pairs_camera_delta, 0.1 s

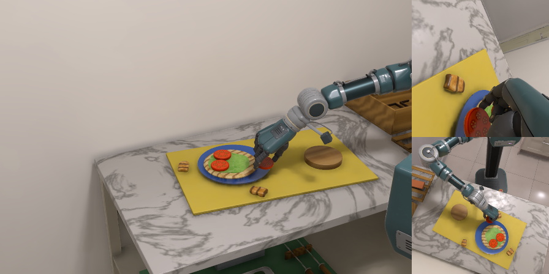R 174 73 1586, -19 63 75, -84 29 -46, 33, tips 15 14 125, 15 80 126, 6 44 73, -10 40 65, -21 39 58. Base. Camera 920, -1 -87 -49

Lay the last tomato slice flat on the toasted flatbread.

position x=-33 y=-16 z=+29 rotation rx=-2.4 ry=-8.0 rz=-6.1 grip=-4 thumb thumb_x=+0 thumb_y=+2 thumb_z=+0 index index_x=+0 index_y=-2 index_z=+0 middle middle_x=+0 middle_y=+0 middle_z=+0 ring ring_x=+0 ring_y=+0 ring_z=-1 little little_x=+0 little_y=+0 little_z=-1 | base forward=+0 left=+0 turn_left=+0.0
